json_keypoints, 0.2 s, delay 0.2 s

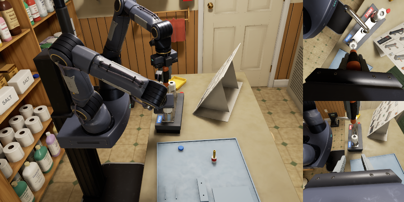R 391 -250 284, -1 71 -71, 100 1 0, 48. L 400 -55 299, 0 1 -100, 85 53 0, 29. Base. Camera 488 -1055 867, -13 81 -57, 99 10 -10
{"right": {"points": [391.4, -334.9, 368.7, 356.4, -250.4, 283.8, 424.8, -250.0, 283.6]}, "left": {"points": [400.4, -55.7, 419.3, 420.7, -42.0, 299.3, 379.2, -68.1, 299.3]}, "base": [0.0, 0.0, 0.000]}

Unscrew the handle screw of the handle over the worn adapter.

{"right": {"points": [391.5, -335.0, 368.6, 356.6, -250.5, 283.7, 425.0, -250.1, 283.4]}, "left": {"points": [400.9, -57.6, 420.1, 410.3, -61.4, 300.1, 391.9, -53.5, 300.1]}, "base": [-0.1, 0.0, 0.000]}
